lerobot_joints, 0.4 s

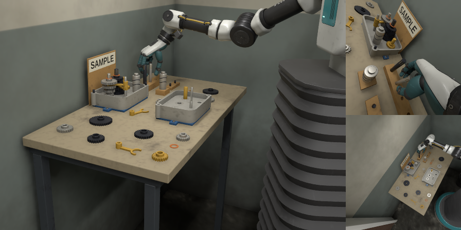R joints 42 40 51 55 -70 -45, 553 -543 863, 0 0 -100, 95 30 0, 28, tips 15 25 124, 24 68 125, 7 68 125, -10 40 66, -22 39 60. Torso joints 359. Base. Camera 462 963 1261, 0 -93 -36, -100 -1 4
{"j1.pos": 42.1, "j2.pos": 39.9, "j3.pos": 50.5, "j4.pos": 54.6, "j5.pos": -69.8, "j6.pos": -44.9, "grip.pos": 29, "thumb_x.pos": 15.0, "thumb_y.pos": 25.3, "thumb_z.pos": 124.2, "index_x.pos": 23.7, "index_y.pos": 68.2, "index_z.pos": 125.0, "middle_x.pos": 6.6, "middle_y.pos": 68.1, "middle_z.pos": 124.9, "ring_x.pos": -10.1, "ring_y.pos": 39.8, "ring_z.pos": 66.1, "little_x.pos": -21.7, "little_y.pos": 39.0, "little_z.pos": 59.6, "t1.pos": 358.5, "forward.pos": 0.0, "left.pos": 0.0, "turn_left.pos": 0.0}

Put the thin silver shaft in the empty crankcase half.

{"j1.pos": 42.6, "j2.pos": 39.0, "j3.pos": 47.5, "j4.pos": 54.4, "j5.pos": -67.9, "j6.pos": -47.1, "grip.pos": 29, "thumb_x.pos": 15.3, "thumb_y.pos": 25.8, "thumb_z.pos": 124.3, "index_x.pos": 23.7, "index_y.pos": 67.7, "index_z.pos": 125.0, "middle_x.pos": 6.7, "middle_y.pos": 68.2, "middle_z.pos": 124.9, "ring_x.pos": -10.0, "ring_y.pos": 39.9, "ring_z.pos": 65.8, "little_x.pos": -21.1, "little_y.pos": 39.2, "little_z.pos": 58.8, "t1.pos": 358.6, "forward.pos": 0.1, "left.pos": 0.1, "turn_left.pos": 0.0}
